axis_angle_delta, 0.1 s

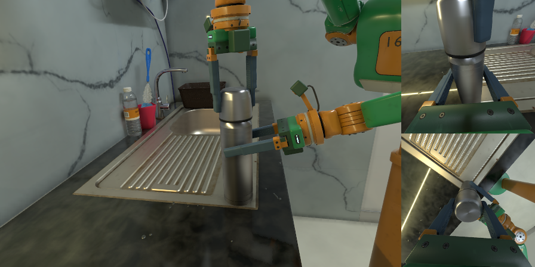R 453 -164 227, -2 0 -100, -98 21 2, 63. L 459 -167 136, 68 -68 -26, -71 -71 0, 64. Camera 743 213 342, -45 -82 -35, -86 50 -7

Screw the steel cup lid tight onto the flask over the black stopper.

right position: 0.0 0.0 0.0; rotation: -0.02 0.00 -1.00 24.8; gripper: 5.3
left position: 0.0 0.0 0.0; rotation: 0.30 0.82 0.48 0.3; gripper: 5.4
